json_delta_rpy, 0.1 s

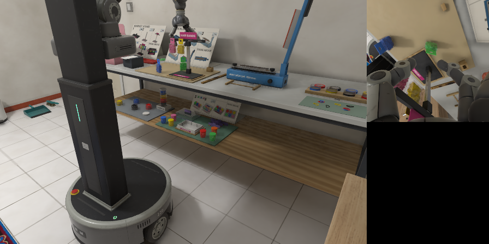R 693 32 974, -8 -5 -100, 78 -63 -3, 44, tips 0 -37 176, 30 127 155, 0 30 178, -30 126 155. Base. Camera -726 -960 1211, 74 51 -43, 56 -83 -2

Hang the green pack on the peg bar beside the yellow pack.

{"arm": {"position": {"x": -1.3, "y": -6.9, "z": -15.7}, "rotation": {"roll": 0.2, "pitch": 0.4, "yaw": -4.7}}}
